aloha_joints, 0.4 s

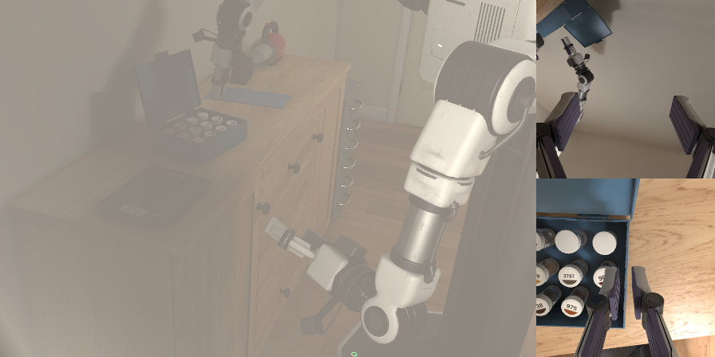R joints 145 72 110 -105 -50 88, 430 -574 118, 14 -19 -97, -78 -62 1, 12. L joints 93 16 79 88 -94 -19, 581 164 151, 22 -97 7, 82 23 53, 85. Torso joints 738. Camera 956 846 647, -39 -80 -46, -91 41 5
[1.615, 0.281, 1.388, 1.531, -1.645, -0.335, 0.88, 2.535, 1.262, 1.926, -1.836, -0.875, 1.533, 0.13, 0.738]

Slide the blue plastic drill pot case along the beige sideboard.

[1.526, 0.101, 1.334, 1.610, -1.667, -0.620, 0.84, 2.463, 1.220, 1.895, -1.856, -0.805, 1.645, 0.13, 0.738]
